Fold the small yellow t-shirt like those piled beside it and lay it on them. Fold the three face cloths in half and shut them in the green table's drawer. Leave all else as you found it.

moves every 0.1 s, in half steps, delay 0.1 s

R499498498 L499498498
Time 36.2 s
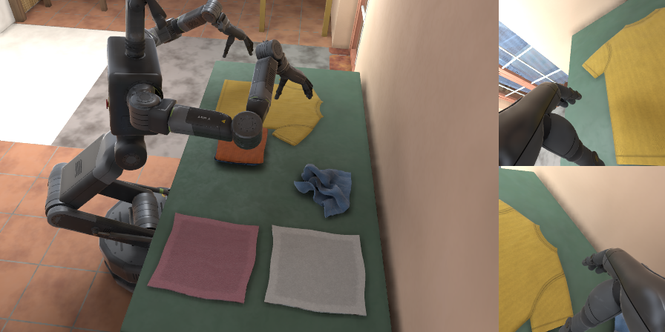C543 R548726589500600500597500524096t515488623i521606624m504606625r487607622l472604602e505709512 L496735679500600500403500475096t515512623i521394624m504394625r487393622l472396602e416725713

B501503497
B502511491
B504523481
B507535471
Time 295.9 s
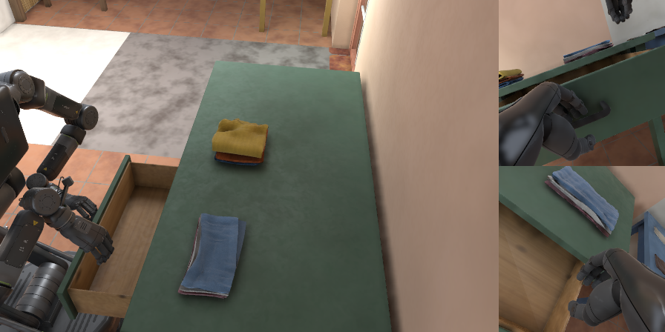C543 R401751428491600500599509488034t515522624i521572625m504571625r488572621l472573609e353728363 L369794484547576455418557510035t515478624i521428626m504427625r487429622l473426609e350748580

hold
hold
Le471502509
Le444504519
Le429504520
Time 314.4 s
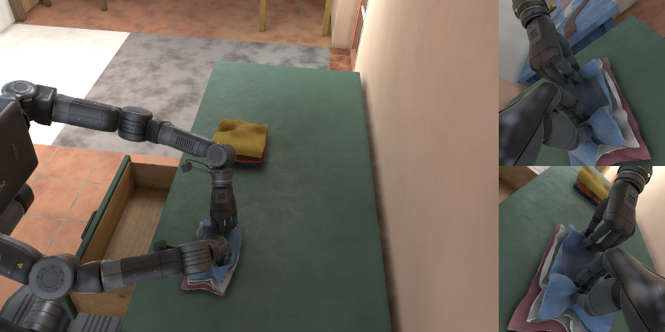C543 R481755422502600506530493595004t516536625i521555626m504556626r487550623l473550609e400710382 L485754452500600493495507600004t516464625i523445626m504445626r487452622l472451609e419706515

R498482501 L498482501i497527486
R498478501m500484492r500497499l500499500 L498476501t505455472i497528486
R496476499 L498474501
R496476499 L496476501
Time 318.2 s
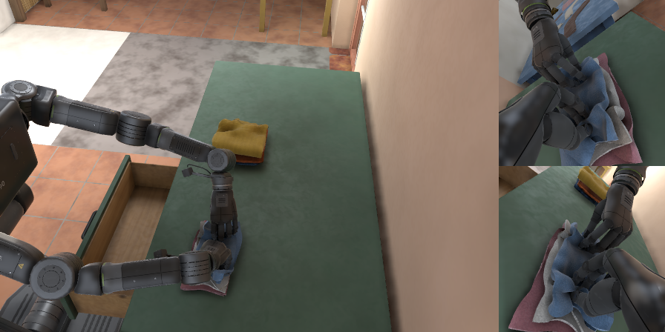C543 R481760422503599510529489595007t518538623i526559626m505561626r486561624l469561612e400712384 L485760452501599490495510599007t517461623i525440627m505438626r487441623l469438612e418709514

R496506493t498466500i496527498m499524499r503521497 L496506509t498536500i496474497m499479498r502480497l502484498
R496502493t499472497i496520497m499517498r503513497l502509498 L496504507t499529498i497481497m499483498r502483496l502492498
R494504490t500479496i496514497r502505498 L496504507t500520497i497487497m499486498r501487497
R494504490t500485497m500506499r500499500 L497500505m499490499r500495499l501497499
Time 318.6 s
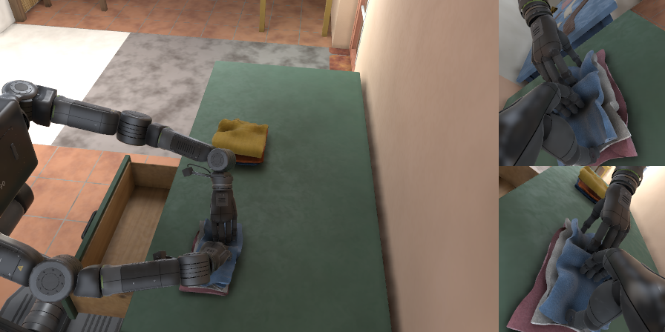C543 R481761421503599510529490595074t514501623i519591624m503590624r489589620l472587610e399713382 L485761454500599490495510599075t514501623i519410624m504411624r488410620l472414610e417710515

R496500493t501509502i501493502m500498501r499493501l501497500 L495496505t501491501i501507501m500502500r499508501l500503500
R495496495t502533501i502480502m501490501r499493501 L495496505t502468501i502520502m501511501r499511502l500505500
R493496494t503550494i502471499m501485500 L496498507t500492502i502506502m501505502r499504501l500499500
R493498494t500497500i502500500m500497501r500502500l500503500 L498500510t500499501m501502502
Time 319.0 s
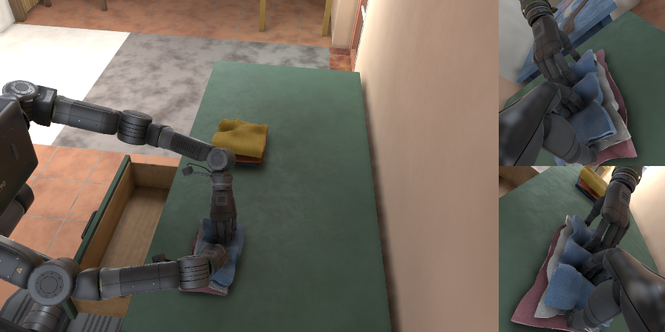C543 R480761420503599510529489595038t516526623i520576625m504583625r488582621l473584610e399714381 L485761455500599490495510599050t516483624i521420625m504416625r487417621l472417610e417711517

R496500493t499495501i501496500m500496501r500500501l500501500 L496500509t500494499i500508499m500505500r500502500l500501500
R496500493t500504499i500488499m500491500r500494500l500494499 L496500507t501477496i500517498m500509499r500509500l500509500
R495498495t501521496i500483498m500488499r500487500l500487499 L496500507t500503500i500497501m500500499r500499500l500498500
R496498493t501512498i500490499m500492499r500487500l500488499 L498498508i500489501l500495500
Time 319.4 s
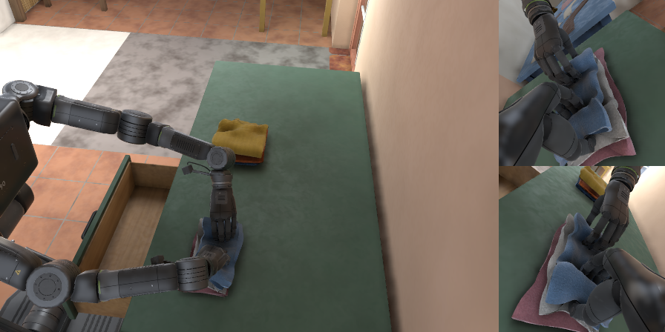C543 R480761419503599511529489595031t516528623i521570625m504577625r488580622l473581610e398714380 L485761456500599490495510599036t516475623i521427624m504420625r487420621l472420610e417711518

R496500493t500501500i500494499m500495499r500488500l500489500 L498498510t499518501i500486500m500494500r500493500e501492502
R496500493t500496502m500496500r500491500l500492500 L496498507t500507500i500490499m500497501r500496500e503494503
R494500492t500495501i500496500m500497500 L497500505m500499501e501496502
R494500492t500496501i500497500r500496500l500497500 L497500505i501497500m500501501
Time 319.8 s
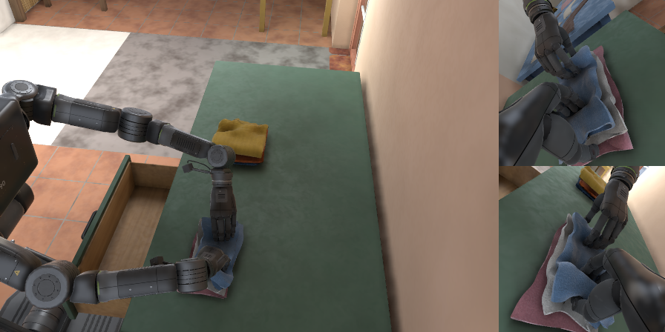C543 R480761418503599511529489595023t516531623i521566625m504572625r488567622l473567609e398714380 L484761458500599490495510599065t515492624i521412625m504412625r487412621l472413610e417710519

R494500492m500498500r500497500l500498500 L499498506m500503500r500501500
R496500493t500498501 L499498506i501501500m500504500r500502500
Li500503500m499505500r501503501
Rr500498499l500499500 L497498503m499506500
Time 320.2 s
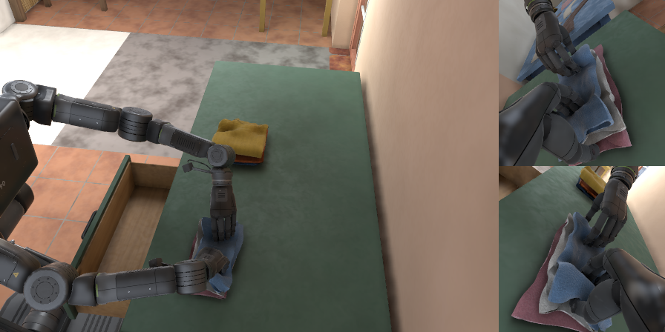C543 R479761416503599511529489595027t515527624i521567626m504571625r488565622l473565609e398715379 L484761458500599490495510599066t515492625i522410625m504411626r487412621l472413610e417710520

R497500497t500499500r500497499 Li500504501r500503500
Li500504501m500505499
Li500504500m500505499
Li500504500
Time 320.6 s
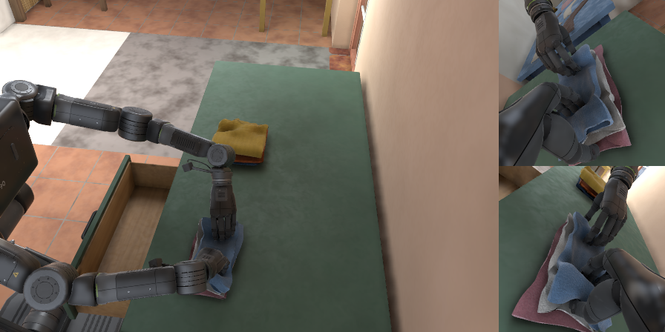C543 R479761416503599511529489595028t515525624i521567625m504571625r487563622l472564609e398715379 L484761458500599490495510599061t515492625i521415626m503416625r488415622l472413610e417710521

L498500501
Lm501503500
R497500497i500497500 Li499503500
R496498493496500499500 L499498506502500500500
R493496488496500501500 L498496510504500501500m500502500
R493496486496500501500 L497492512m500501500
R493496488496502501500 L497492512504498499500
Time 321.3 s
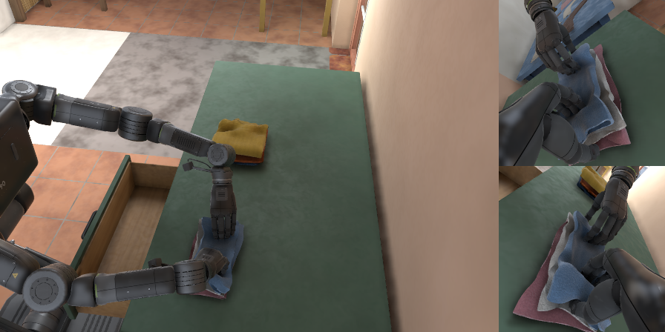C543 R479760415503600509529490595029t515526624i521568626m504571625r487563622l472564609e397715378 L484761459500600490495510599061t515492625i521416626m504416625r488414622l472413610e417710521

R493494488496502501500l500499500 L497492514504498499500
R493492488495500503500 L497490514506500501500
R491484487495500503500m500499500 L494484515506500501500r500501500
R487478486494500501500e497490479 L492476515i501501499m500502499
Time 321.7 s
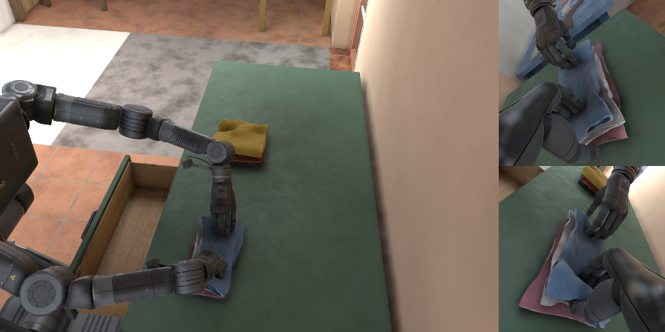C543 R478759413502600506529494595028t515526624i521567626m504570625r487563622l472563609e397714376 L484759462500600494495506600061t515492625i520416626m504415625r488415622l472413610e417709523

R485474486494500501500 L488474516504500499500
R484472490496500501500 L486472515506500499500i501499500r500499500
R479468495498500501500 L481468512m500499501r500499500
R474468498498500501500 L475466508504500501500i500498501m500498501
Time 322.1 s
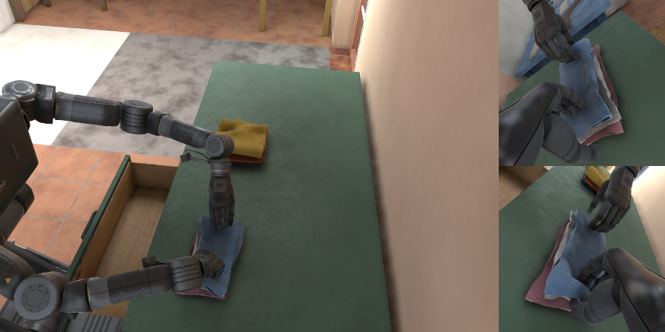C543 R475754410501600503530497595026t515526624i521564626m504569625r488562621l472563609e395713370 L482754465500600497495503600060t515492625i521416625m504417625r488415622l472413610e417707529

R471468501498500501500i500499500 L472466505
R471468501496500501500 L472468505504500501500
R471466501t500497500i500507500m500501500r500510500l500510500 L473468508
R473470500498500501500t500491500i500513500m500507500r500515500l500513501 L476470506502500500500
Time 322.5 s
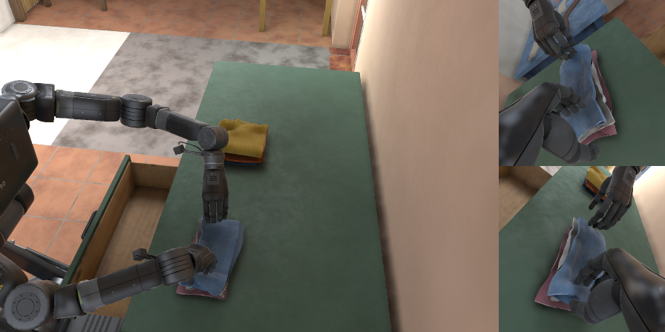C543 R470748410501600500530500596026t515526624i521564626m504569625r488562621l472563609e392713365 L477748467500600500495500600061t515492625i521415626m504415626r488415622l472413610e416706535

R484482500t500486500i500517500m500513500l500518500 L484482506
Rt500486500i500515500m500514500r500514500l501514500 L493492502
Rm500509500r500511500
hold
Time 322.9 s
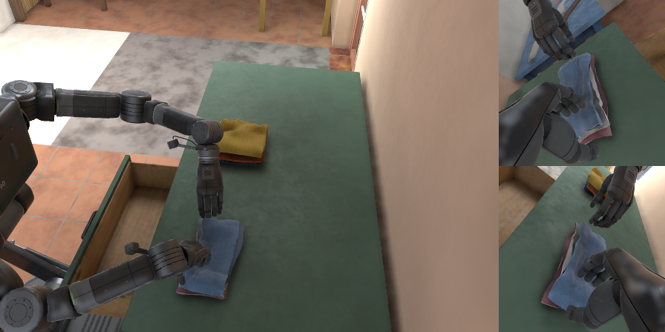C543 R467745410500600499530501595052t515513624i521580626m504581625r487578621l472582610e391713363 L475745468500600500494500600061t515492625i521415626m504415626r488415622l472413610e415706537

Rl500503500
Rt500505500i500499500m500498500r500498500l499499500 L496498501t500499500m500502500r500502500
R504498516t500507500i500496500m500495500r500495500l499496500 L472500505t500495500i500504500m500505500r500505500l500503499
R513498532r500495500l500496500 L443502513m500505500e479508551
